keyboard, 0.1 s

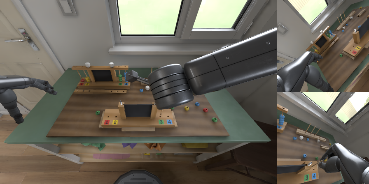R 111 313 253, 7 99 10, 49 -12 86, 0, tips 15 40 125, 16 56 125, 6 44 65, -10 42 58, -21 41 52. L -332 264 196, 0 100 0, -26 0 -97, 96, tips 15 12 123, 21 -106 124, 4 -106 125, -13 -107 122, -28 -104 102. Base. Head 0 37. Camera 487, 0 72 69, 100 0 0

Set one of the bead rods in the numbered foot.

R> s1
